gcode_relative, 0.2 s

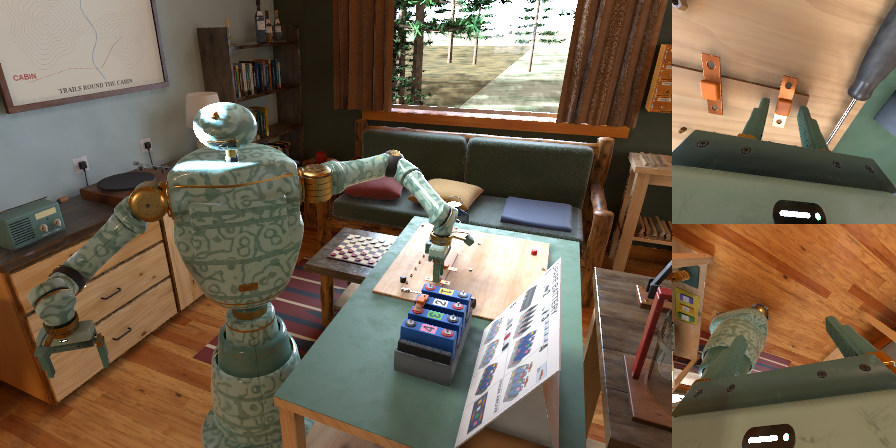R 373 -430 49, -9 0 -100, 0 -100 0, 110. L 232 600 44, 0 -1 -100, 76 -65 1, 40. Base. Camera 1363 -33 802, -88 23 -41, 26 96 -2

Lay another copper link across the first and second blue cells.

T2 G91 G1 X-0.4 Y-0.6 Z-7.2 A0.0 B0.0 C0.2 S40.2
